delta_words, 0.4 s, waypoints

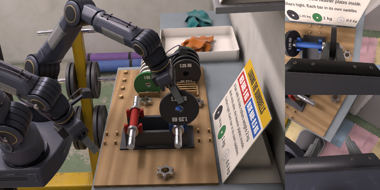R -217 782 1126, 37 90 23, 52 0 -85, 69. L 67 769 1332, 43 90 -2, -5 0 -100, 13. Base. Camera 1853, -4 49 87, 100 7 0

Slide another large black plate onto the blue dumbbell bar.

R right 0 L left 11 down 38 near 81 tipaway 0 close 6 B500500500
